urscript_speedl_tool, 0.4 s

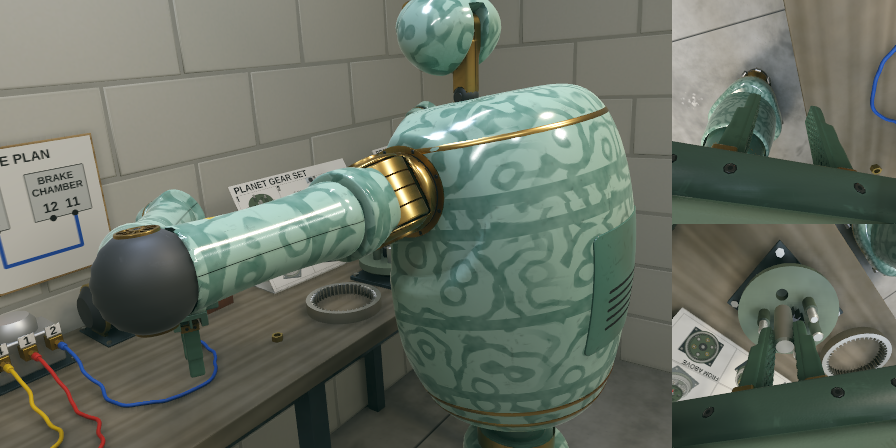R 175 368 1417, -15 99 -6, 28 -1 -96, 19. L -244 401 734, -1 100 1, -37 -1 93, 46. Base. Camera 557, -2 28 96, 100 9 0

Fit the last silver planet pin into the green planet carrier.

speedl(in_tool([-0.012, -0.016, 0.047, 0.00, -0.05, -0.07]), a=5) # right
rq_move(254) # right
speedl(in_tool([0.000, 0.000, 0.000, 0.00, 0.00, 0.00]), a=5) # left
rq_move(148) # left
set_base([0.000, 0.000, 0.000])
